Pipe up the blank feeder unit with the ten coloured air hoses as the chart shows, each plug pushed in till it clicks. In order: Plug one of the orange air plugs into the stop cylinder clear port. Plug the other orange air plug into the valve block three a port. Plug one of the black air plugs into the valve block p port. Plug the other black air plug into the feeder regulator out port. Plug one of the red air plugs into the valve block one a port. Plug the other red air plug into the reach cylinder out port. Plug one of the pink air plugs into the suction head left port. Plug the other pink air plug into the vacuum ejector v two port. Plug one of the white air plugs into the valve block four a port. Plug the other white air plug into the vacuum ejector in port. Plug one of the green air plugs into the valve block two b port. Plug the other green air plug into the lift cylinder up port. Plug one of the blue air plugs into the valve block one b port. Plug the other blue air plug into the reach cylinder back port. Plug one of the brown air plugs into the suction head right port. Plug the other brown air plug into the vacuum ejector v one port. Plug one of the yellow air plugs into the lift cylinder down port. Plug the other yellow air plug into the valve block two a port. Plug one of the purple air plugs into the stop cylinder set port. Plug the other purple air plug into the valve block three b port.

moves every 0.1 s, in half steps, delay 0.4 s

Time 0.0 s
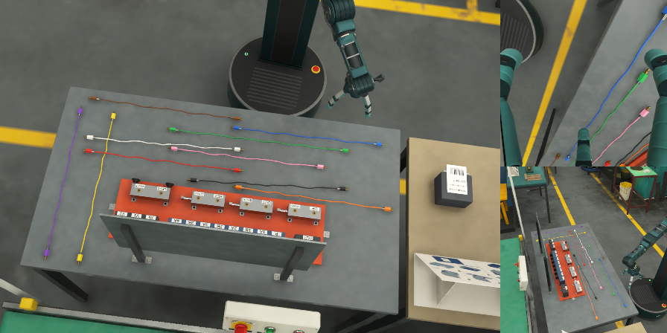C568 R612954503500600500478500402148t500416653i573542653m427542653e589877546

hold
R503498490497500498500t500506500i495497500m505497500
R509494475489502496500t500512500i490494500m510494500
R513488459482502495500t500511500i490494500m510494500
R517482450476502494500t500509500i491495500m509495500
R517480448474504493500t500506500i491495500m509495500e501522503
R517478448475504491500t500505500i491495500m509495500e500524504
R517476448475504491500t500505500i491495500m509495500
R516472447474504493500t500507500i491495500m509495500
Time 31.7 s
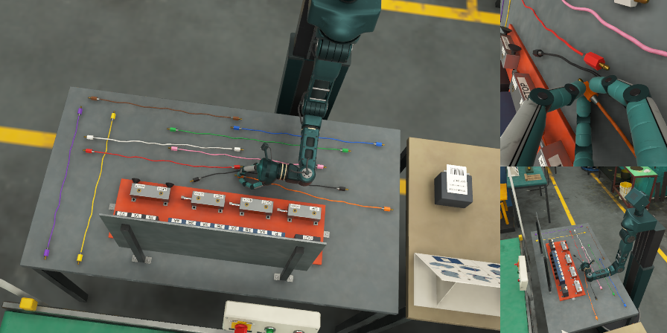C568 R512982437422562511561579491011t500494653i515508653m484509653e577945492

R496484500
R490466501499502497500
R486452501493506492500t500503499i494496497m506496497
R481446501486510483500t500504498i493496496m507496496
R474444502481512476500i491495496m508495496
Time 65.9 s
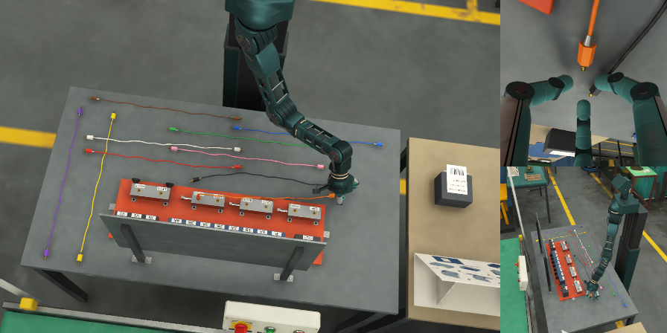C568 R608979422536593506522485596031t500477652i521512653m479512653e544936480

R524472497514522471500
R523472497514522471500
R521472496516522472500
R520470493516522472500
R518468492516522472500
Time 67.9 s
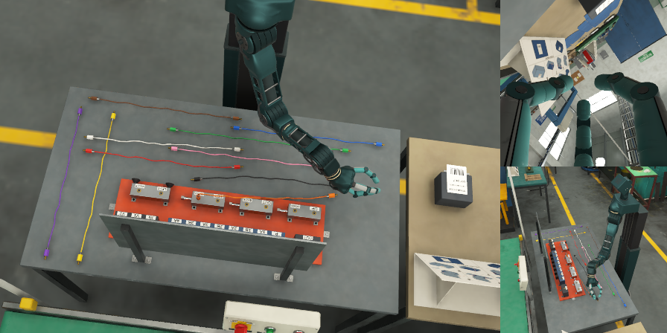C568 R625946413596521481526408529031t500477652i521512653m479512653e537938479

R491486483528518479500
R488488484529518482500
R488490484529518482500
R487492486529518482500
R485494485529518482500
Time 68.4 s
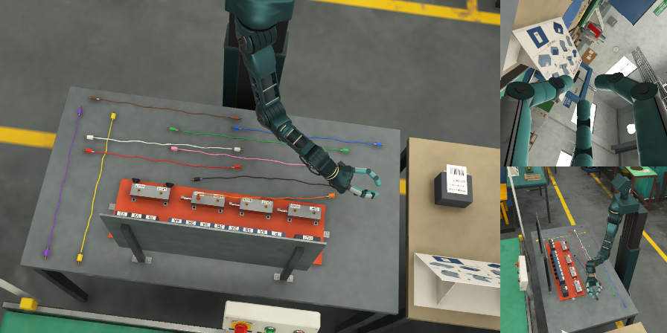C568 R623942409595510469512401504031t500477652i521512653m479512653e536939479

R485498485530516483500
R485500485530516483500
R486502488528516486500
R490502492518510492500
hold
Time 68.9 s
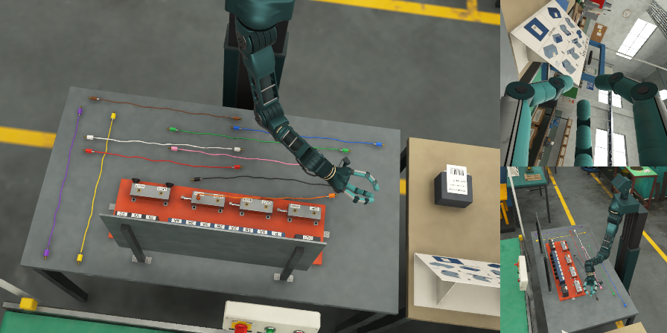C568 R619939404589504454491404474031t500477652i521512653m479512653e534939479

hold
hold
R494502494513506493500
R487506490526512487500
R483510489531514485500
R484512491533516486500
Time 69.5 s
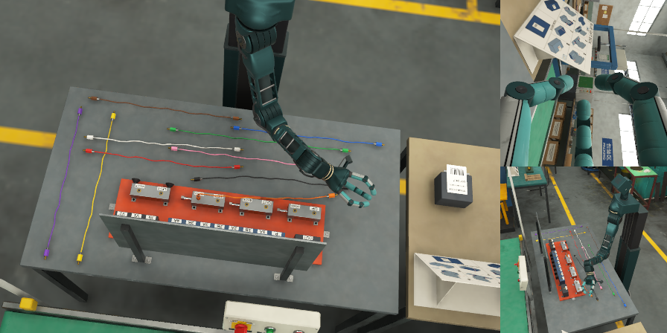C568 R617939402585505448482409462031t500477652i521512653m479512653e533939480

R484514491533516486500
R484516491533514486500
R483518493535514487500
R484518496535514487500
R486520497535512487500
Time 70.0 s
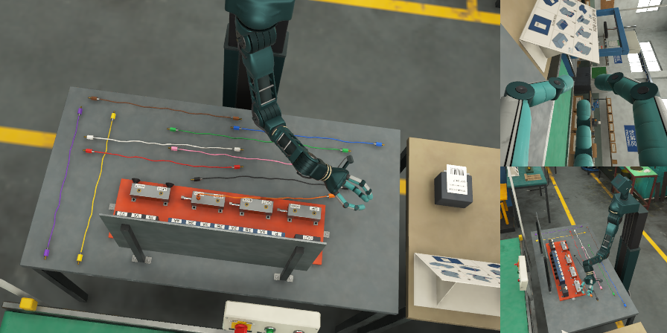C568 R614941399580509441469421446031t500477652i521512653m479512653e532940480

R485520498535512487500
R485522498534512489500
R486522501535512490500
R487522502535512490500
R486524504535512490500
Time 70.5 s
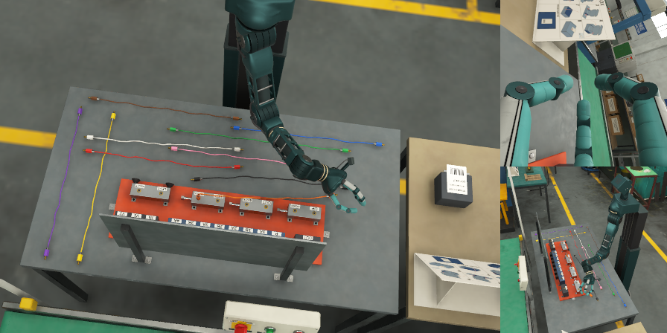C568 R610946397574519435453446430031t500477652i521512653m479512653e530940480

R485526506535510490500
R487524507535510490500
R489524508535510490500
R488524509535510490500
R489524512535510490500
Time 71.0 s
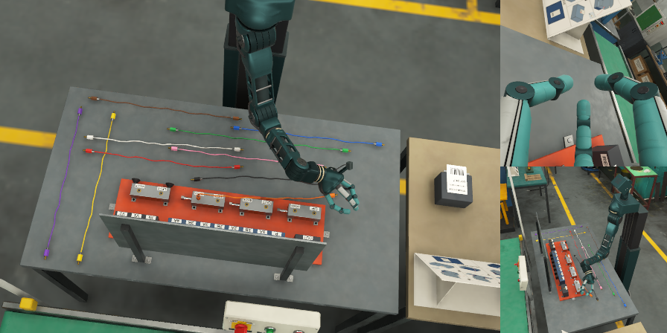C568 R606953398569534436441476423031t500477652i521512653m479512653e529940481

R490524513537510491500
R490524513537508491500
R490522515535508490500
R490522517535508490500
R492520518537508491500
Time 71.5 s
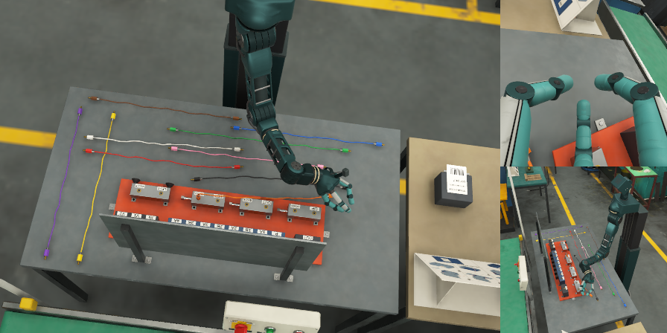C568 R602961401567549444432510427031t500477652i521512653m479512653e527941481

R492518518537508491500
R492518518536508493500
R494516519537506491500
R494514519537506491500
R493512521537506491500
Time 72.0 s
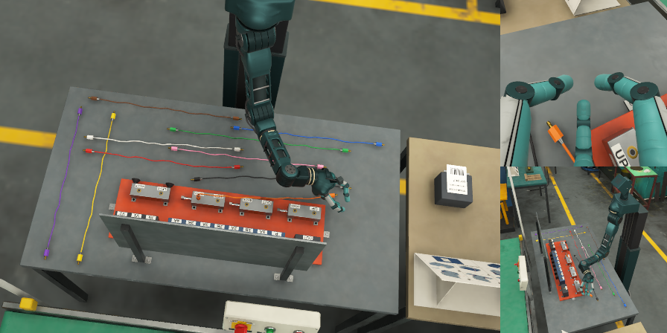C568 R600967406568560458429540441031t500477652i521512653m479512653e526941482

R492512523537506491500
R494510524535506490500
R495508522535504490500
R495504522538504489500
R493504521537504491500
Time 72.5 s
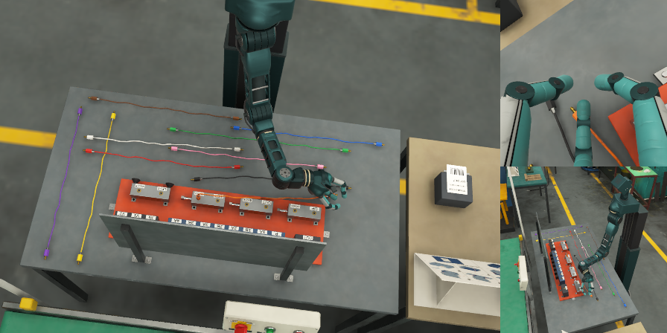C568 R598971412571566476431562464031t500477652i521512653m479512653e525941482

R487504523534504492500
R476506523530504491500
R451514526517502494500
R433522527
R437520522
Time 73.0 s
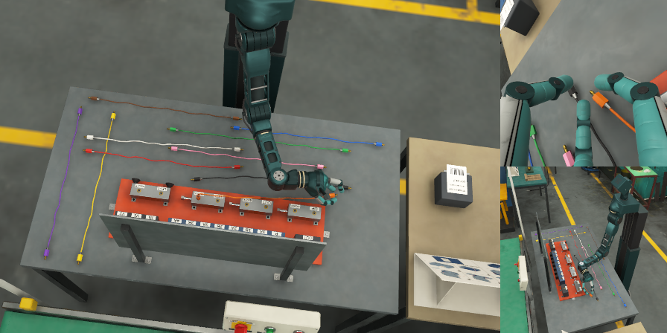C568 R596973418577564495436576490031t500477652i521512653m479512653e523942483

R456514514
R478508506
hold
hold
hold
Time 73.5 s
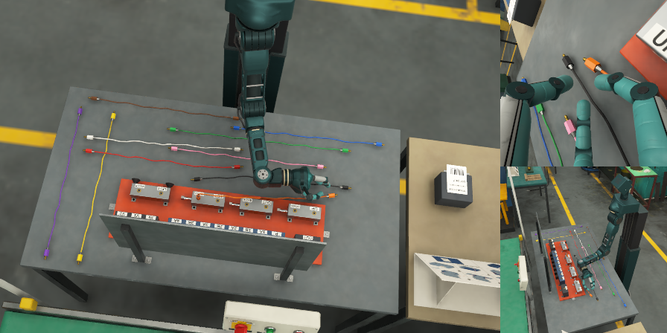C568 R583976425579561501439579500031t500477652i521512653m479512653e519943489

R517498491500498500500
R536496481500496500500
R549498474502494501500
R550504475502494501500
R542510482
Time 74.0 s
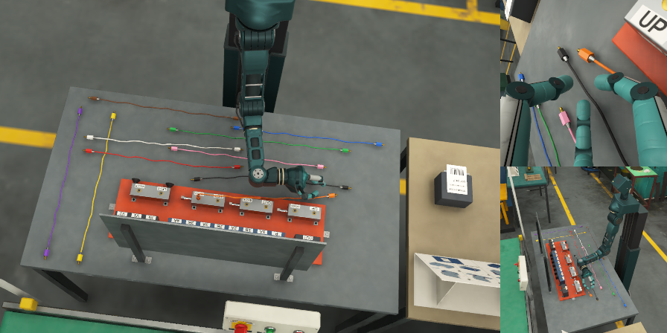C568 R582977425579561501439579499031t500477652i521512653m479512653e519943488

R527514492
R515514497
R507512499
R503510504
R501508507
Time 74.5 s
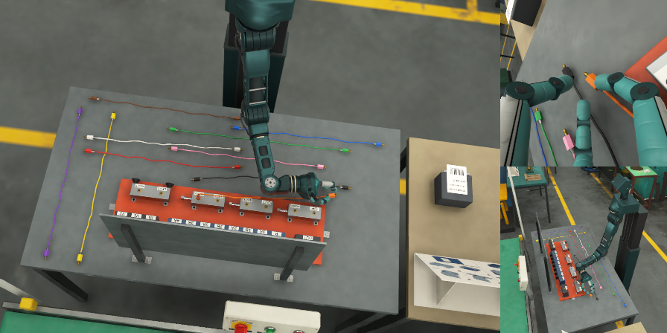C568 R593978420579562505438579497031t500477652i521512653m479512653e523940479

R499508511
R497508510
R499506506
R500504504
hold
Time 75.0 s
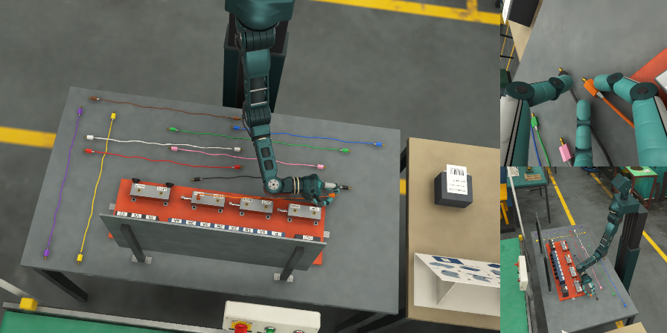C568 R595981421579562504438579497030t500477652i520512652m479512653e523941479

hold
Rt500502500i498499500m502499500
Rt500504500i496498500m504498500
hold
Rt500504500i496498500m504498500
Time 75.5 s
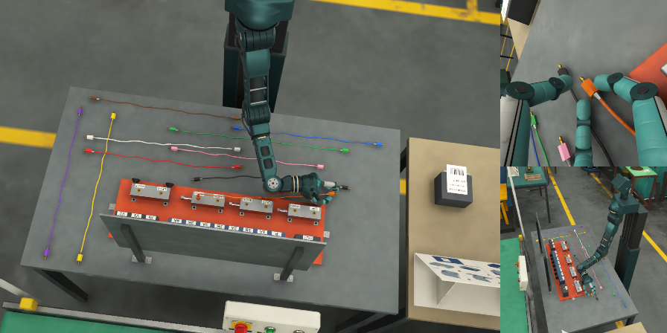C568 R594982422579561504439579497030t500477652i520512652m480512652e523941480

Rt500504500i496498500m504498500
Rt500504500i496498500m504498500
Rt500504500i498499500m502499500
Rt500504501i501500500m499500500
Rt500504501
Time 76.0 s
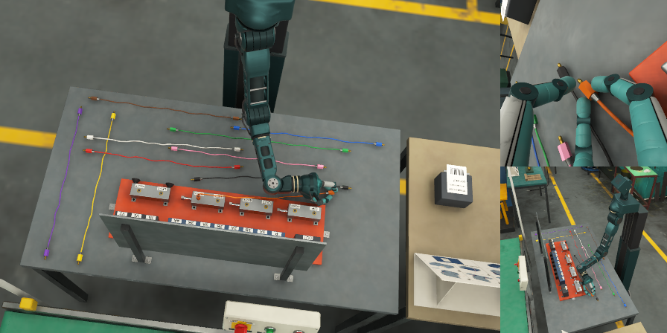C568 R594982422579562504438579497022t500481652i517510652m484509652e523941480

Rt500505500
Rt500506500
Rt500506500
Rt500505500
Rt500506500
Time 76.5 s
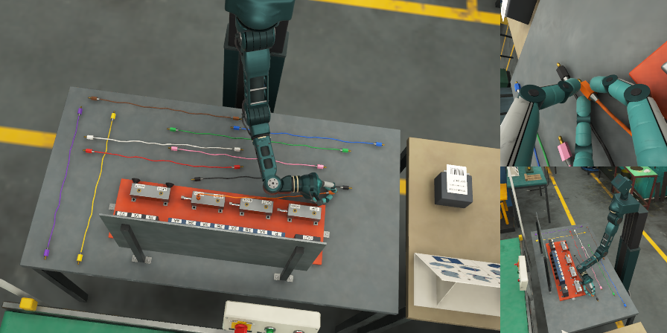C568 R594982422579562504438579497016t500487653i516509653m485509653e523941480

Rt500505497i494496497m506496497
Rt500507496i491495496m509495496
hold
hold
hold
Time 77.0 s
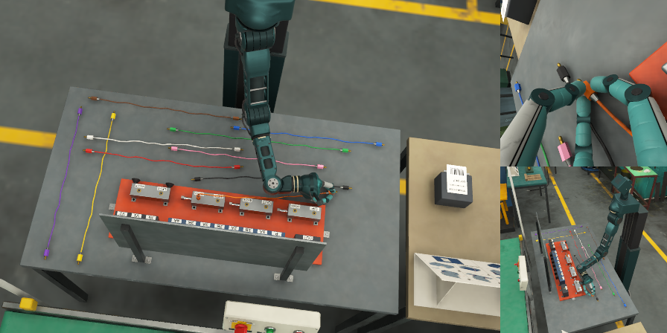C568 R594982422579561504439579497011t500495654i516509653m484509653e523941480

R500502500
R495492502
R488474505
R477450503t500504498i494496497m507496497
R466428504t500505497i493496496m508495496
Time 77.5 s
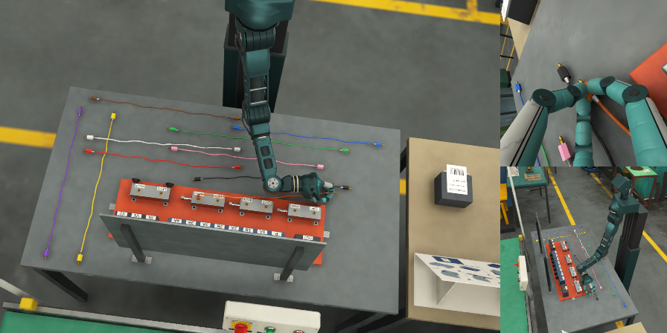C568 R594982422579561504439579497004t500497652i512507651m488507651e523941480

R452416503t500506497i492495496m509495495
R443408500i491495496m510494495
R438408496t500507496i490494495m511494494
R436410492t500508496i489493494m512493494
R434412491t500508495i488493493m513493493
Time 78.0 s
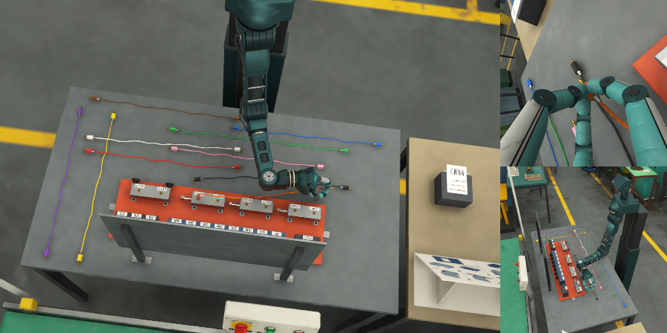C568 R587967423579562504438579497003t500499651i512507651m488507652e520942485

R434416491t500509495i487492492m514492492
R441426490t500510494i485492491m515491491
R452440492i484491491m516491490
R469460494t500511493i483490490m517490489
Rt500512492i482490488m518490488
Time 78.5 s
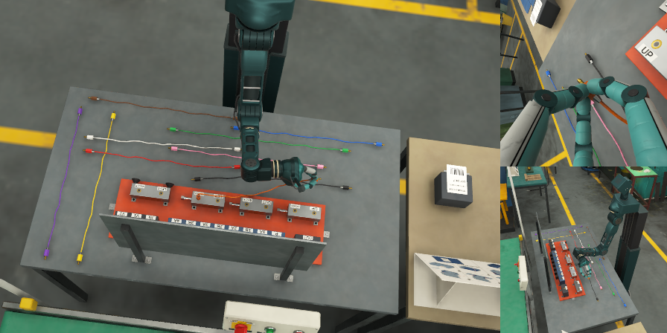C568 R570944421579562504438579498002t500499651i512507651m488507652e516941481

R498496499
Rt500513492i481489487m520489487
Rt500513491i480488486m521488486
Rt500514491i479488485m522487485
R500498500t500515490i478487484m523487484
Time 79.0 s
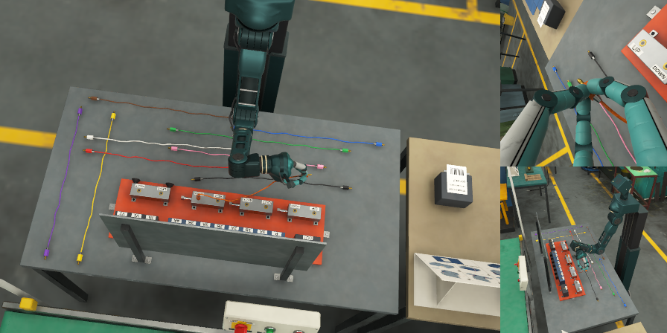C568 R563935420579562504438579497001t500500650i512507652m488507652e513940477

R500486500i477487483m523486483e500486500
R500468500t500516489i476486482m524486482e500468500
R500454500t500517488i475486481m525485481e500456500
R500446500i474485480m526485480e499454497
R500448500t500518487i473485479m527484479e499456497
R500458500e500458500
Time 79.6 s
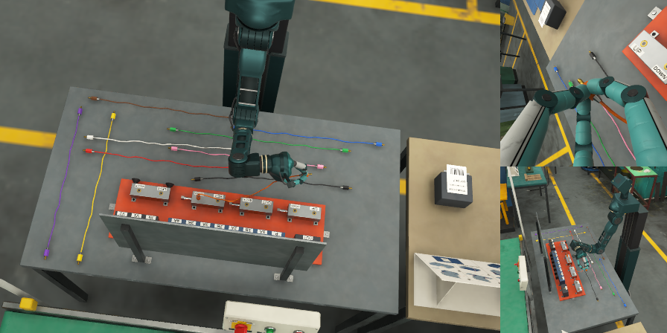C568 R563932420579562504439579498002t500501650i512507652m488507652e513939477

R500460500t500519486i472484477m529483477e500458500
R500458500e500458500
R500458500e500458500
R500462500e501458503
R500472500e502460505
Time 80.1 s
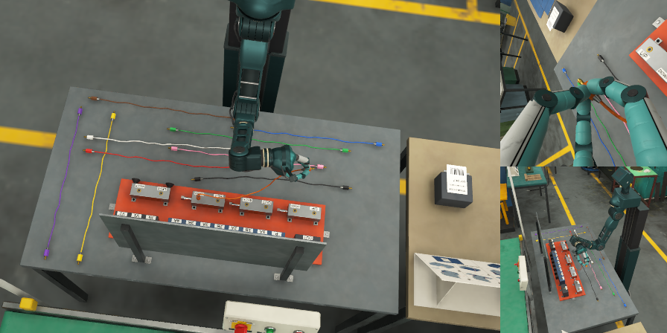C568 R563919420579562504438579497002t500501649i512507652m488507652e513925476

hold
R500498500
hold
hold
hold
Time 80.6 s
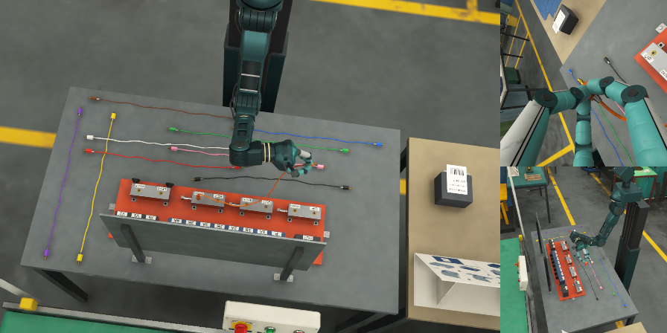C568 R563910420579562504439579497002t500501649i512507652m488507652e513915477

hold
hold
R483506502
R463516505499500502500
R442524509498498508500
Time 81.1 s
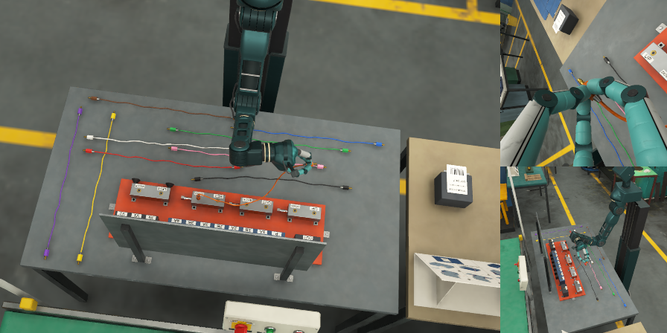C568 R563910420579562504439579497002t500501649i512507652m488507652e513915477

R428530510496498516500
R421532511491500525500
R421534511488502530500
R433530509484510528500
R446524507480518523500
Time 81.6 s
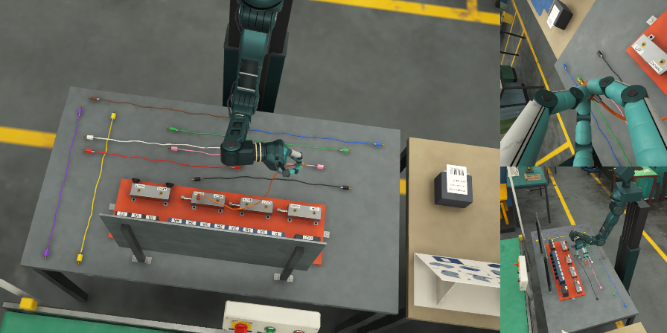C568 R551915421575566504434575496002t500501649i512507652m488507652e510916478

R450520507476522523500
R453518506473520524500
R457518503475518525500
R458518502476516526500
R457518499477512529500
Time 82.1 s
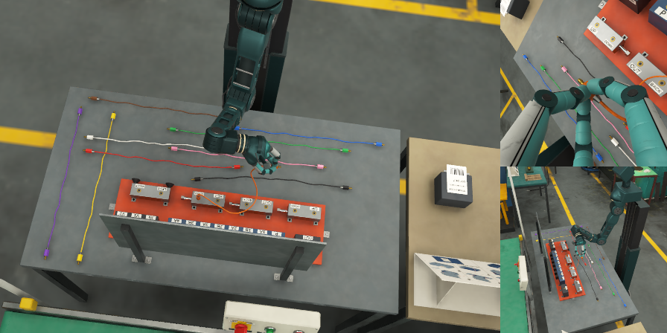C568 R533923423557581484418557494002t500501649i512507652m488507652e508918485

R460518498478510531500
R461518496482508533500
R459518496483506534500
R458518493486504538500
R459516491488504539500
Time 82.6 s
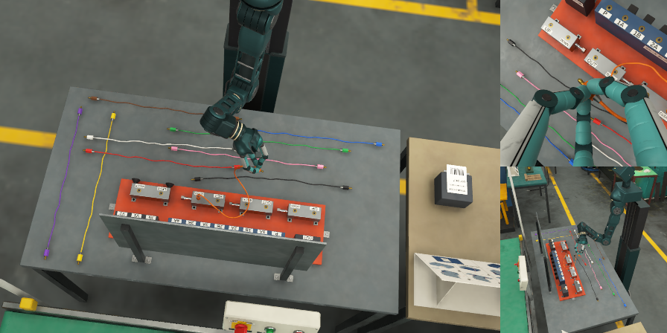C568 R522928423535585460407536495002t500501649i512507652m488507652e511920494

R459516487490500538500
R459516484495498538500
R459514479496498539500
R459514475499498538500
R458514468501496539500
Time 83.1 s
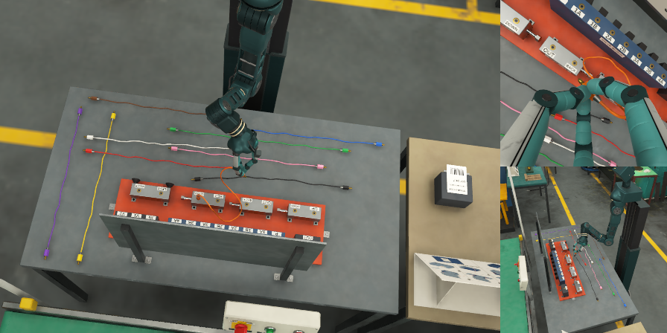C568 R510933421505585447400503496002t500501649i512507652m488507652e514920500

R459512459505496540500
R462508449506494538500
R465506439509494537500
R467508431515496536500
R468508425517498535500
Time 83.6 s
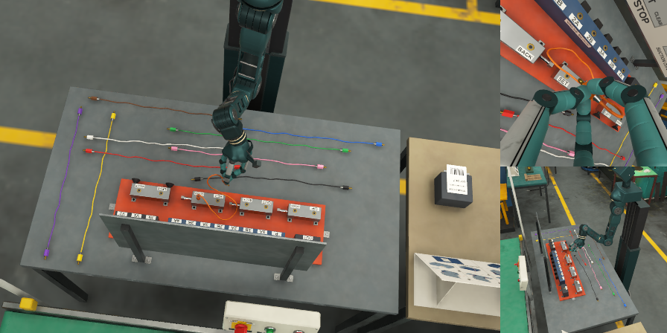C568 R497937412473580447407464493002t500502649i512507652m488507652e513920495

R469512423522498531500
R472520427528500524500
R478528437531504517500
R483540449531506515500
R491558463517504514500
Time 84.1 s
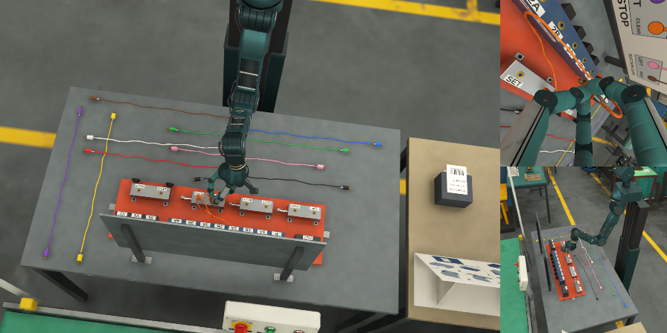C568 R487939394450575456423438482002t500502649i512507652m488507652e512914474

R496570475504500514500
R500564488
R500546496
R500526500
hold
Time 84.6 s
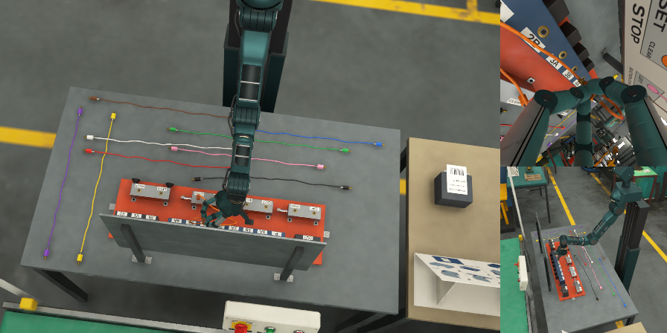C568 R482952382437573473433432471002t500502649i512507652m488507652e513905458

hold
hold
R503508504497498501500
R503516506496496503500
R504516505496498503500
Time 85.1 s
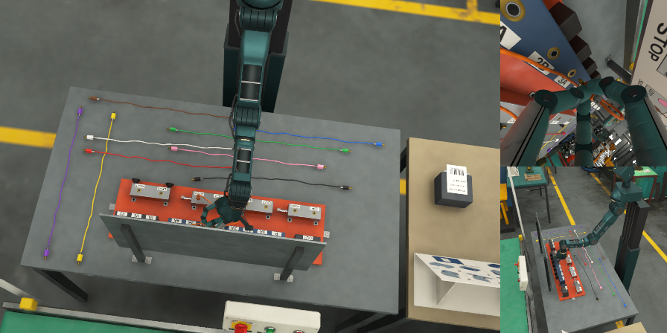C568 R482958381437573472433431472002t500502649i512507652m488507652e513905458

R502510501
R500508500
R500508500
R500506500
R500506500
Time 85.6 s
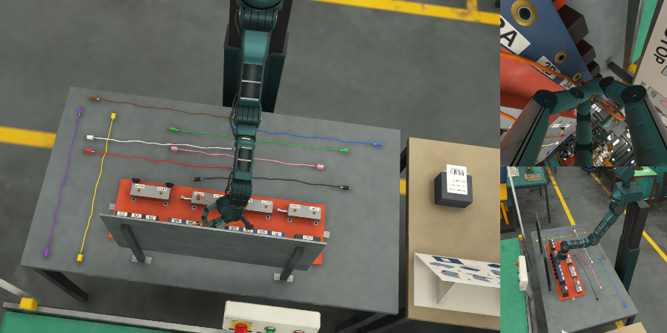C568 R483961382437571470434430472002t500502649i512507652m488507652e513907460

hold
hold
hold
R500504500
R500508500
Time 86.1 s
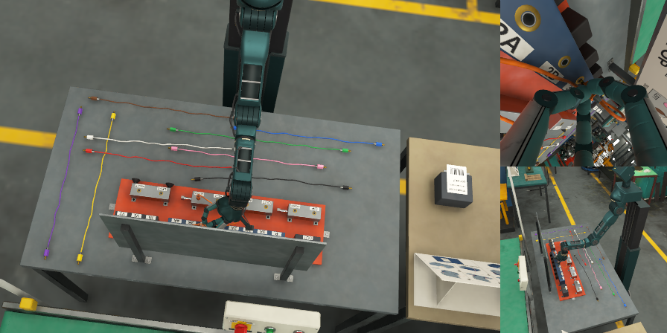C568 R483963381437571470434430472002t500502649i512507652m488507652e513907460

R500512500
R500514500
hold
hold
R500502500
R500500500
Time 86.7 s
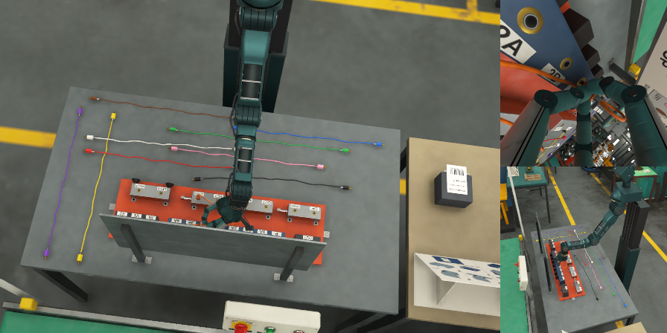C568 R483964381436571469435429473002t500502649i512507652m488507652e513907460

R500498500
hold
hold
hold
hold
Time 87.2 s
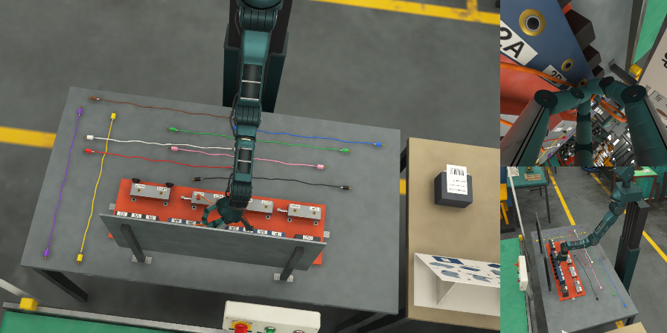C568 R483964381437571470434430472003t500502649i512507652m488507652e513907460

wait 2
Rt500514489i474485480m526485480
Rt500500497i486492490m514492490
Rt500486502i501500499m499500499
Rt500479504i506504501m494504501
Ri507504501m493504501
Rt500487503i507504502m493504502
Rt500489503i503502501m497502501
Rt500488503
R501504503t500488504i499500500m501500500
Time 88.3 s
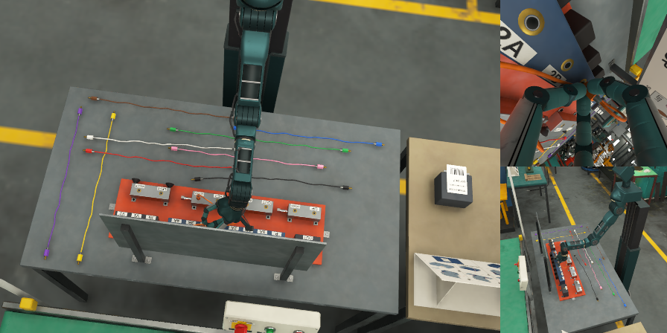C568 R483963381437571469434430472013t500489650i514508652m486508652e513907460

R503502504t500487505
R501500503505500496500t500487505
R497500501509500484500t500487505
R492502498514500476500t500487504
R489504496517502470500
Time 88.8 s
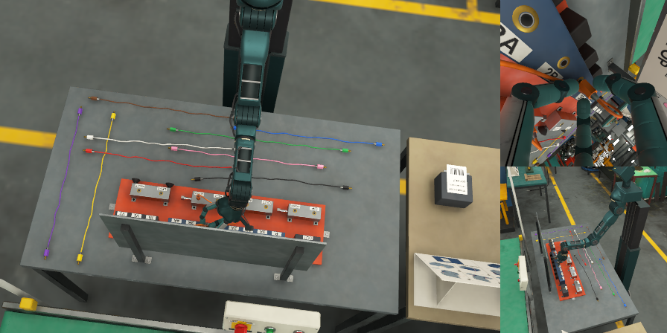C568 R483963381437571469435430473023t500484650i519511653m481511653e513907460

R490502494517502469500
R490502494517500469500
R490500497514500471500
R492500498511502476500t500493502
R496500500509502484500t500496502
